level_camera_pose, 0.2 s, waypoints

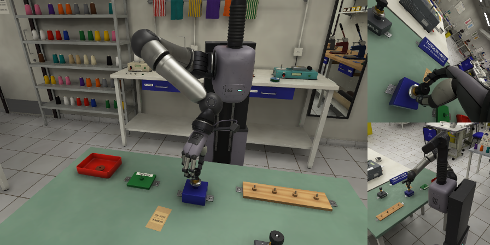R 35 403 538, 0 100 1, -58 1 -82, 34, tips 12 16 105, 20 63 106, 5 63 105, -8 34 55. Base. Camera 501, 0 42 91, 100 0 0
R509601385500600501442501418034t500500500i500500500m500500500r500500500 B500500500

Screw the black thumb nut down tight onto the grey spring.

R509601385501600500501500400035t500499500m500499500
